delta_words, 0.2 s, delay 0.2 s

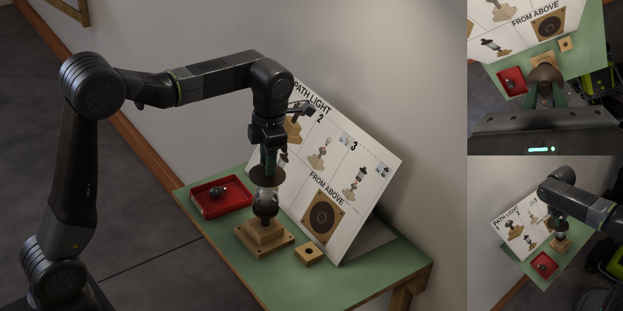R 80 932 1144, 0 100 0, 28 0 -96, 29. Camera 1167, 0 62 78, 100 0 0

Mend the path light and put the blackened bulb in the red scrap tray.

R down 6 near 1 close 9
